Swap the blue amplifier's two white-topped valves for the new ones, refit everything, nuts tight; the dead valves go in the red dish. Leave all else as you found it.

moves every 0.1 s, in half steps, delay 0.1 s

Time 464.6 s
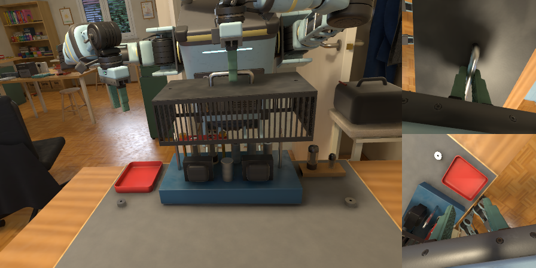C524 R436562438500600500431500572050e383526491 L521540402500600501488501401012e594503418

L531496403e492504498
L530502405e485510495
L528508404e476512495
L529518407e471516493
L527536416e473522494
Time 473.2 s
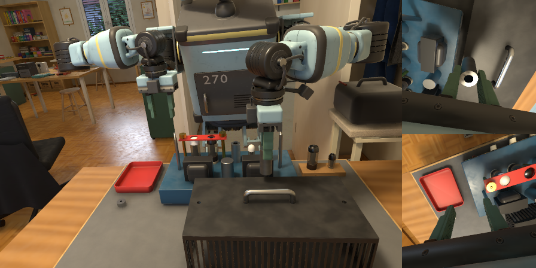C524 R469571434500600500596500472050e397522461 L535581378500600501488501401028e603527415

R528510498501606498500e518492480 L498526493498500499500
R530512498500596500500 L498516499
R534516497500578500500
R532524497500548500500
R524530497500520500500
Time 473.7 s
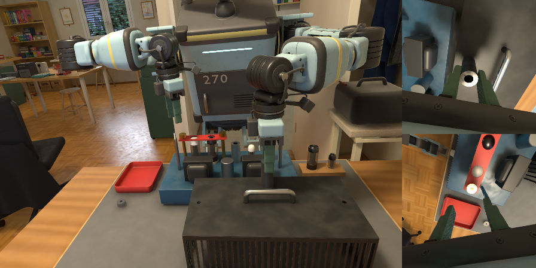C524 R478574433500600500540500408050e403521454 L535587376500600500488500401028e601530415

R513522498
R504508499
hold
hold
R500520500500500500479
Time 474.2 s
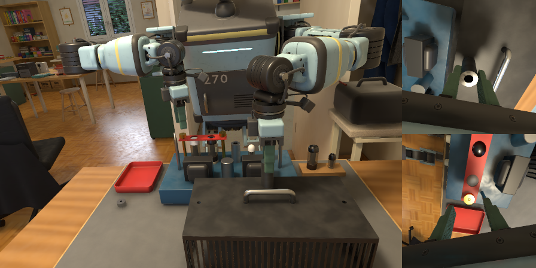C524 R481578433500600500531500405050e406523451 L535587376500600500488500401028e601530415

R500542500
R498550499
R499542498
R501524498
R500508500
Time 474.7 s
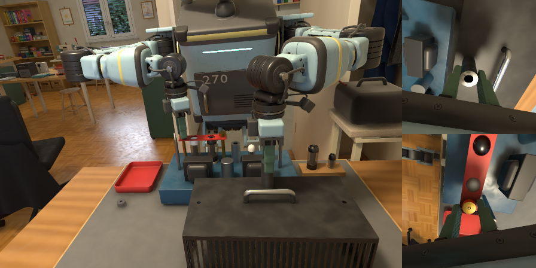C524 R481588433500600500531500405029e406528450 L535587376500600500488500401028e601530415

hold
hold
L500500500
hold
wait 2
R500500500500502500471 L500500500500500500522
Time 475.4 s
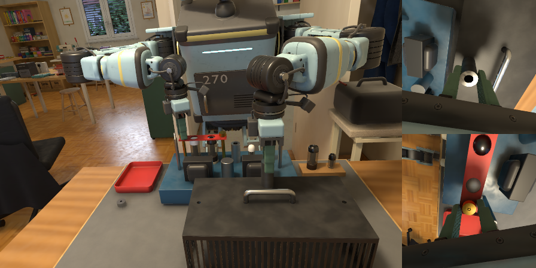C524 R481588433500600500531500405029e406529450 L535587376500600500488500401028e601530415

hold
hold
hold
R500500500500496500500
R500500500500462500500 L501486502
